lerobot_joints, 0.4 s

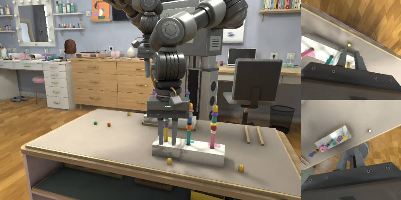R joints 108 -10 -105 104 -68 14 16, 390 59 215, -1 0 -100, 15 -99 0, 24. L joints 92 23 -126 54 -61 22 -18, 647 349 87, -1 0 -100, 59 -81 0, 24. Torso joints 684. Base. Camera 1113 700 355, -72 -64 -25, -67 75 0
{"right_j1.pos": 108.4, "right_j2.pos": -10.2, "right_j3.pos": -105.1, "right_j4.pos": 104.5, "right_j5.pos": -67.7, "right_j6.pos": 13.7, "right_j7.pos": 15.9, "right_grip.pos": 21, "left_j1.pos": 91.8, "left_j2.pos": 23.4, "left_j3.pos": -126.3, "left_j4.pos": 54.3, "left_j5.pos": -61.2, "left_j6.pos": 21.7, "left_j7.pos": -18.0, "left_grip.pos": 21, "t1.pos": 683.5, "forward.pos": 0.0, "left.pos": 0.0, "turn_left.pos": 0.0}

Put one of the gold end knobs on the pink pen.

{"right_j1.pos": 108.4, "right_j2.pos": -10.1, "right_j3.pos": -105.1, "right_j4.pos": 104.5, "right_j5.pos": -67.7, "right_j6.pos": 13.7, "right_j7.pos": 15.9, "right_grip.pos": 21, "left_j1.pos": 88.1, "left_j2.pos": 22.0, "left_j3.pos": -126.6, "left_j4.pos": 50.8, "left_j5.pos": -58.7, "left_j6.pos": 21.2, "left_j7.pos": -18.4, "left_grip.pos": 21, "t1.pos": 683.6, "forward.pos": 0.0, "left.pos": 0.0, "turn_left.pos": 0.0}
